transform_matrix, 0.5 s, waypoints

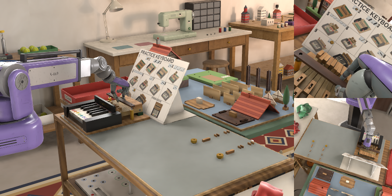R 607 355 99, 5 10 -99, 99 12 6, 0, tips 16 34 122, 16 63 122, 7 32 70, -8 29 64, -17 31 57. Base. Camera -86 -1384 714, 41 86 -31, 90 -44 -4
matrix: -0.122 0.991 0.050 0.607 0.988 0.117 0.098 0.355 0.091 0.061 -0.994 0.099; gripper: 0.000; thumb: 0.016 0.034 0.122; index: 0.016 0.063 0.122; middle: 0.007 0.032 0.070; ring: -0.008 0.029 0.064; little: -0.017 0.031 0.057
base: 0.000 0.000 0.000

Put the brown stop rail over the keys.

matrix: -0.122 0.991 0.050 0.607 0.988 0.117 0.098 0.355 0.091 0.061 -0.994 0.094; thumb: 0.017 0.047 0.117; index: 0.018 0.051 0.120; ring: -0.008 0.029 0.063; little: -0.016 0.030 0.058
